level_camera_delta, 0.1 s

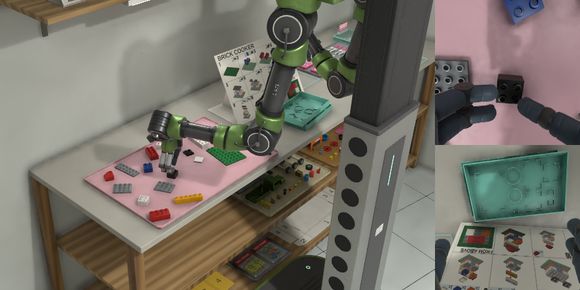R 352 1037 2296, 0 100 0, -61 0 -79, 126, tips 0 -75 146, 12 74 147, -12 74 147. L -147 1214 1789, 1 100 2, 34 -2 94, 19, tips 0 19 129, 12 -18 130, -12 -18 130. Base. Camera 2034, 1 53 85, 100 -1 0

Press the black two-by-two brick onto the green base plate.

R500500500i500500500m500500500 L501514499499501501501t500500500i500500500m500500500 B500500500
